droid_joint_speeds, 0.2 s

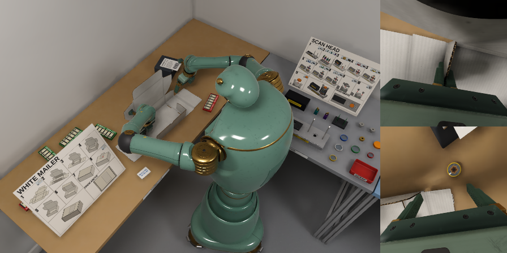R joints 61 41 -64 87 84 -89 69, 564 -247 901, 28 8 -96, -2 -100 -9, 108. L joints 91 25 -115 88 91 -68 89, 531 128 877, 24 -1 -97, -3 -100 0, 2. Torso joints 366. Base. Camera -291 766 2301, 37 -46 -81, -78 -62 0

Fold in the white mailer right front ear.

[-0.02, -0.26, 0.04, -0.25, -0.54, 0.40, -0.11, 0.02, 0.00, 0.00, 0.00, 0.00, 0.00, 0.00, 0.01, 1.00, 0.000, 0.000, 0.000, 0.00]
